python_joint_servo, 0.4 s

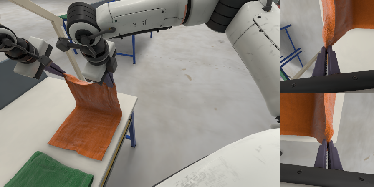R joints 112 18 -103 97 -93 84 27, 522 -68 1054, 37 -12 -92, 70 -62 36, 5. L joints 92 28 -84 75 -108 68 -78, 688 123 1053, 54 -17 -82, -64 55 -53, 4. Torso joints 391. Base. Head -24 46. Camera 144 -33 1362, 64 -29 -72, -41 -91 0
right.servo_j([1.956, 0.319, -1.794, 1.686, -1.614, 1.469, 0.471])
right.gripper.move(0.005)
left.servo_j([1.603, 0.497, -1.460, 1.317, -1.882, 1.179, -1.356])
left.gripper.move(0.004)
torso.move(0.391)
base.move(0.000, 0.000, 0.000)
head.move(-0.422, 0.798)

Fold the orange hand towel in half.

right.servo_j([1.921, 0.325, -1.833, 1.676, -1.671, 1.440, 0.469])
right.gripper.move(0.000)
left.servo_j([1.568, 0.454, -1.477, 1.268, -1.925, 1.123, -1.347])
left.gripper.move(0.000)
